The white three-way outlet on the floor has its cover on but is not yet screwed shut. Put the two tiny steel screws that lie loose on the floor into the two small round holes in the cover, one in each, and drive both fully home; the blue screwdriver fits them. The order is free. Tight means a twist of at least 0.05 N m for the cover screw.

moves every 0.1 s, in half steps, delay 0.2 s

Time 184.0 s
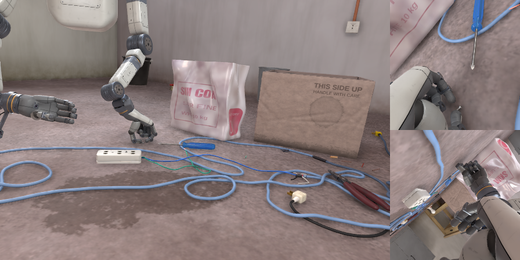C515 R406554446584498446553528580050t515514624i521579625m504579625r488580622l473582609e336489483 L457585492500600500417500444003t518465605i518438606m506457571r490459562l479461556e445497530

Lm500500505
hold
Li500500501
hold
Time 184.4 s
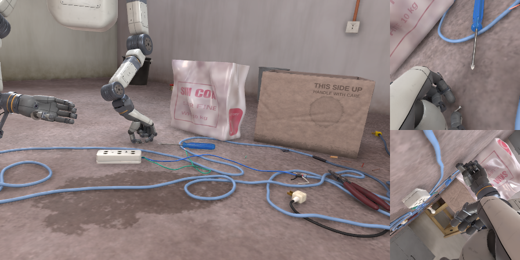C515 R406554446584498446553528580050t515514624i521579625m504579625r488580622l473582609e336489483 L457585492500600500417500444006t517468606i518437607m506457573r490460565l479461559e445497530

hold
L502486499500518500500
L502472499500538500500
L498478501500558500500
L497490499500572500500e546492543
L499498498500576500500e554486536
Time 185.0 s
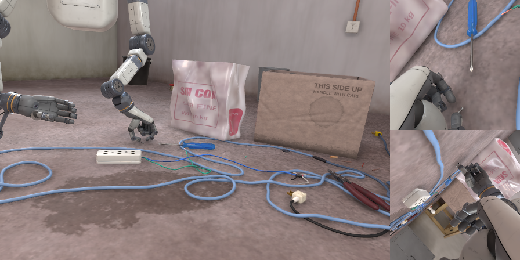C515 R406554446584498446553528580050t515514624i521579625m504579625r488580622l473582609e336489483 L457582491500600500410500456007t517468606i518437608m506457574r490460566l479461560e448497535

L500498500501578502500
L500498500501580502500
L500498500498578501500
L500498500498578501500
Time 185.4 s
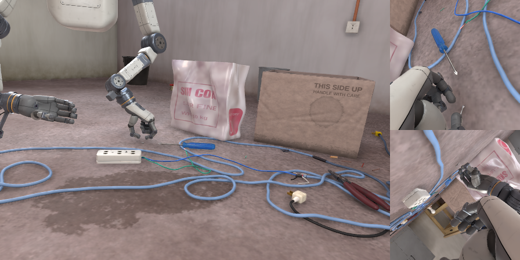C515 R406554446584498446553528580050t515514624i521579625m504579625r488580622l473582609e335489483 L457581491500600500401500511007t517468606i518437608m506457574r490460566l479461560e458494543

L500498500500578500500e558466509
L499498498500578500500
L502500499498578501500
L503500501499578503500
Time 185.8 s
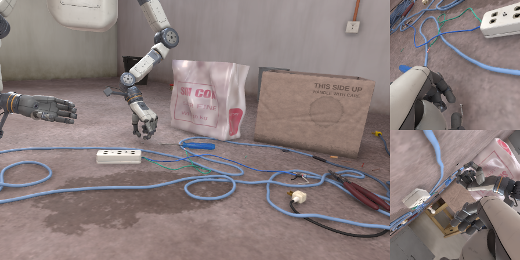C515 R405554446584498445553528580050t515514624i521579625m504579625r488580622l473582609e335489483 L457580491500600500424500565007t517468606i518437608m506457574r490460566l479461560e471488548

L504500503501578502500
L502500504500578500500e538468486
L501500502498576501500
L503500501499574503500
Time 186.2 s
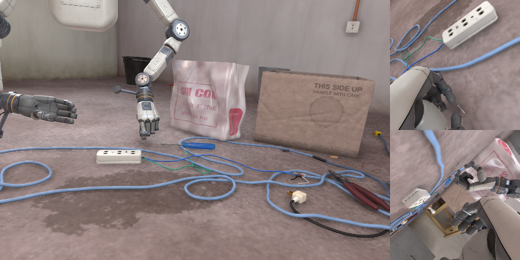C515 R406554446584498445553528580050t515514624i521579625m504579625r488580622l473582609e336489483 L457580491500600500474500597007t517468606i518437608m506457574r490460566l479461560e481480548

L500500500499572503500
L501500502500562500500
L501502506502552499500e477518529
L502500504500546500500
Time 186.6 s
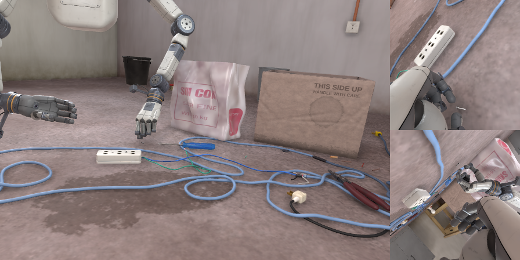C515 R406554446584498446553528580050t515514624i521579625m504579625r488580622l473582609e336489483 L458580491500600499530501596007t517468606i518437608m506457574r490460566l479461560e485477546

L500500500499538503500
L500500500501522502500
L498500501500506500500
hold
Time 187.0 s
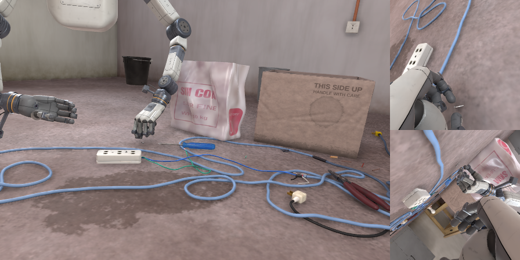C515 R406554446584498446553528580050t515514624i521579625m504579625r488580622l473582609e335489483 L458581492500600500561500580007t517468606i518437608m506457574r490460566l479461560e481480550

hold
hold
L500500500500532500500
L503500501500560500500
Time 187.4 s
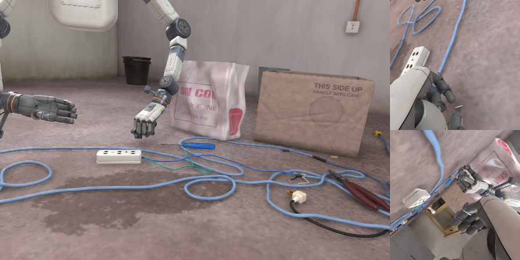C515 R406554446584498446553528580050t515514624i521579625m504579625r488580622l473582609e335489483 L458581492500600500563500578007t517468606i518437608m506457574r490460566l479461560e481480550

L503500501500546500500
hold
hold
L502500499
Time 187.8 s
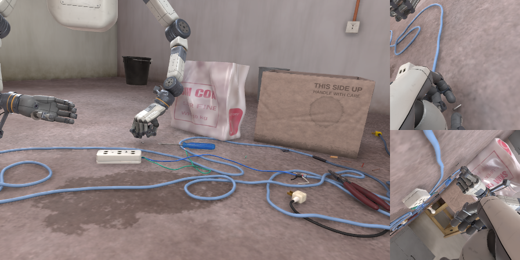C515 R406554446584498446553528580050t515514624i521579625m504579625r488580622l473582609e335489483 L458581492500600500583500556007t517468606i518437608m506457574r490460566l479461560e481481545

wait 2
L500502491500496500500
L499506482500494500500
L497508479500494500500
L497510481500494500500
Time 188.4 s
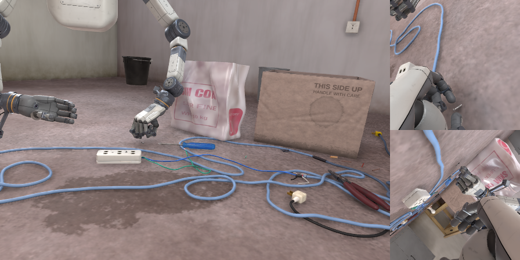C515 R406554446584498445553528580050t515514624i521579625m504579625r488580622l473582609e335489483 L459581491500600500582500557007t517468606i518437608m506457574r490460566l479461560e480481544

L499514487
L501518493500498500500
L499512498
hold
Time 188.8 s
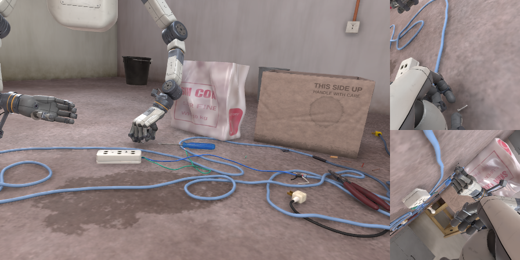C515 R406554446584498446553528580050t515514624i521579625m504579625r488580622l473582609e335489483 L458584488500600500580500560007t517468606i518437608m506457574r490460566l479461560e478484541

hold
L499502503
L497504504
L498504501
L500504500
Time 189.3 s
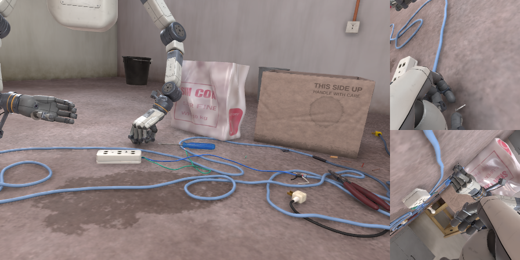C515 R406554446584498446553528580050t515514624i521579625m504579625r488580622l473582609e335489483 L458585488500600500580500560007t517468606i518437608m506457574r490460566l479461560e476485540

hold
hold
Lt500495500i500504500
hold
hold
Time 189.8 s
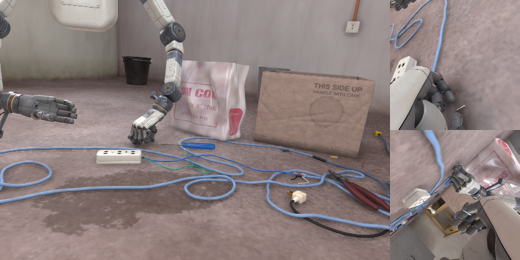C515 R406554446584498446553528580050t515514624i521579625m504579625r488580622l473582609e335489483 L458585488500600500580500560006t517468606i518438607m506457574r490460566l479461560e476485540

Li500504500
Li500504500
Lt500499500i500504500
Lt500504500i500504500
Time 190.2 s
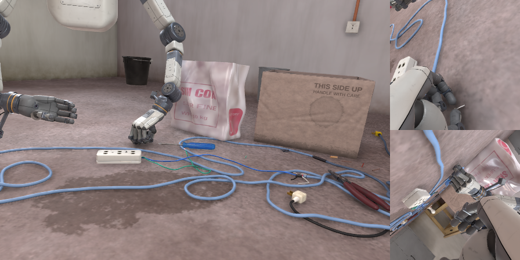C515 R406554446584498446553528580050t515514624i521579625m504579625r488580622l473582609e335489483 L458585488500600500580500560000t517463606i518441607m506457574r490460566l479461560e476485540

Li500504500
Li500504500
Li500504500
Lt500499500i500501500
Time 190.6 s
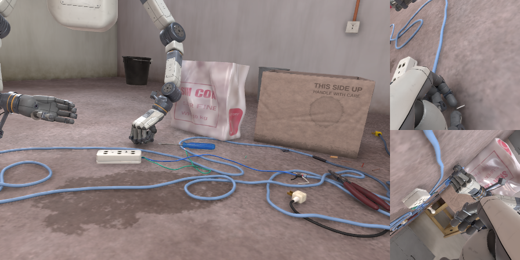C515 R406554446584498446553528580050t515514624i521579625m504579625r488580622l473582609e335489483 L458585487500600500580500560001t517466606i519445607m506457574r490460566l479461560e476485540

Lt501496499i501502499m500500498r500500499l500500498
Lt501495498i501503498m500500497r500500497l500500497
Lm500500497
Lm500500497r500500497l501500497
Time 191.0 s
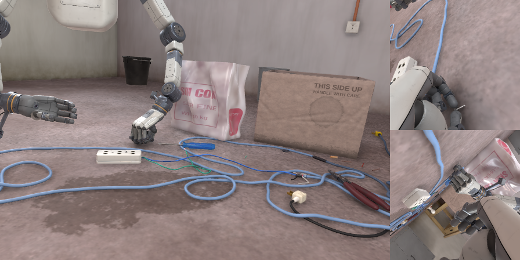C515 R406554446584498446553528580050t515514624i521579625m504579625r488580622l473582609e335489483 L458585488500600500580500560000t518465606i519447607m506457573r490460565l479461559e476485540

Lm500500497r500500497
Lt500498500m500500497l501499498
Lm500500497r500500497l500500498
Li500503500m500500497l500499498
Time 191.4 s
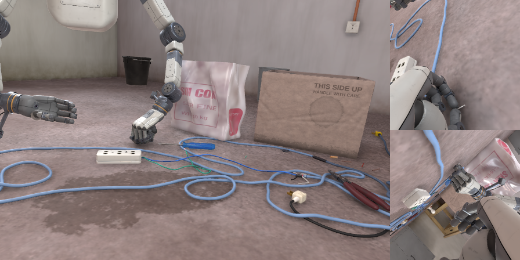C515 R406554446584498446553528580050t515514624i521579625m504579625r488580622l473582609e335489483 L458585488500600500580500560000t518463605i520447606m506457569r490460561l479461555e476485540

Li500503499r499499498
Lt500497499m500499498l500499499
Li500503499l500499499
L500502500r500499499
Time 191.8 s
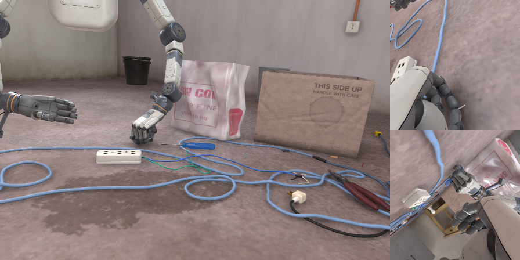C515 R406554446584498446553528580050t515514624i521579625m504579625r488580622l473582609e335489483 L458585488500600500580500560000t518463606i519448607m506457566r490459559l479459553e476485540

hold
hold
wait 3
L500496500
L500490500
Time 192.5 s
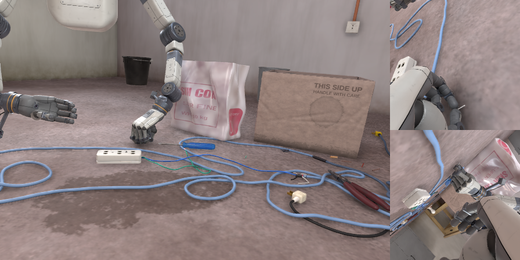C515 R406554446584498446553528580050t515514624i521579625m504579625r488580622l473582609e335489483 L458585488500600500580500560000t518463606i519448607m506456565r490458558l478459552e476485540

L500486500
L500482500
L500480500
L500482500
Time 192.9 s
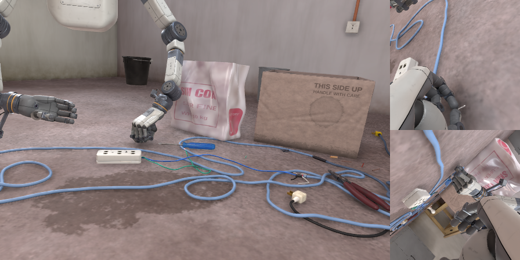C515 R406554446584498446553528580050t515514624i521579625m504579625r488580622l473582609e335489483 L458584488500600500580500560000t517463606i519448608m506456565r490458558l478459552e478484541

L500482500
L498484501
L500490500
hold
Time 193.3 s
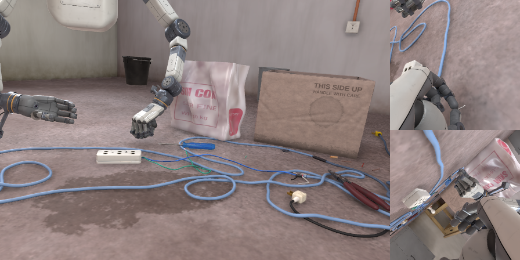C515 R406554446584498446553528580050t515514624i521579625m504579625r488580622l473582609e335489483 L458579488500600500580500560000t517463606i519448608m506456565r490458558l478459552e481481543

L499498498
hold
hold
L493484483489500492500
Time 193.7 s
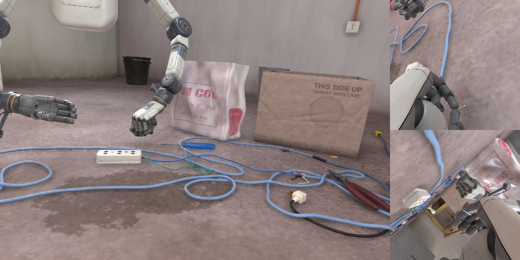C515 R406554446584498446553528580050t515514624i521579625m504579625r488580622l473582609e335489483 L458578488500600500580500560000t517463606i519448608m506456565r490458558l478459552e482480543

L485468469480500484500
L483466468477498483500
L484470470479498487500
L482472471482500487500e502496508
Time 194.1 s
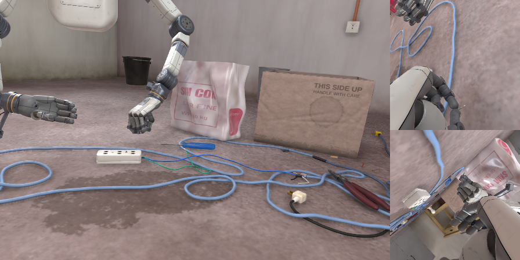C515 R406554446584498446553528580050t515514624i521579625m504579625r488580622l473582609e335489483 L456574483508599490580500560000t517463606i519448608m506456565r490458558l478459552e484478544

L480476463478500485500e478520526
L480484456474500482500e454540537
L485494451471500480500e439548531
L488502449470500478500
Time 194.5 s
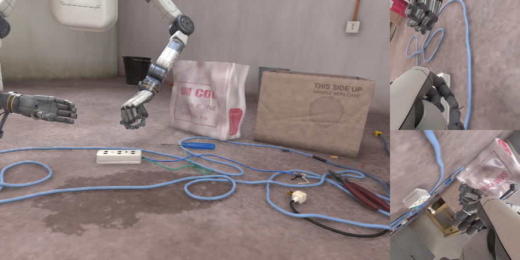C515 R406554446584497446553528580050t515514624i521579625m504579625r488580622l473582609e335489483 L452568475518595474579501561000t517463606i519448608m506456565r490458558l478459552e484477547

L487506448470500478500
L486506446472500479500t500497499i501504498r500499499
L486504446472500479500
L486506446471498480500
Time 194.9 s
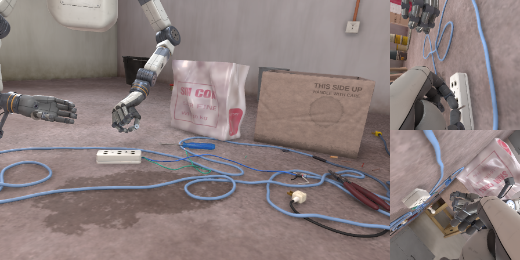C515 R406554446584498446553528580050t515514624i521579625m504579625r488580622l473582609e335489483 L450568463532583455580502561000t517463606i519448608m506456565r490458558l478459552e470487551

L485506449471498480500
L484506447471500480500e454520462
L486506446472500479500e471512447
L490508448475498480500
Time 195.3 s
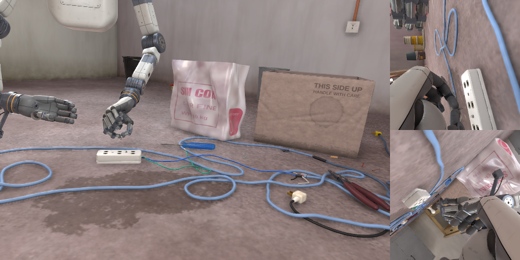C515 R406554446584498445553528580050t515514624i521579625m504579625r488580622l473582609e335489483 L447568451544566439580503561000t517464606i520448608m506456565r490458557l478459552e456495548

L490514462480500484500
L494518476485502490500
L497518490
L499516498
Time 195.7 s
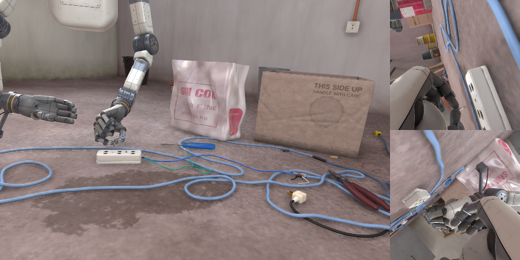C515 R406554446584498445553528580050t515514624i521579625m504579625r488580622l473582609e336489483 L445570441552549430580503560000t517464606i520448608m506456565r490458557l478459552e450497535

L500510500
L502504499
hold
hold
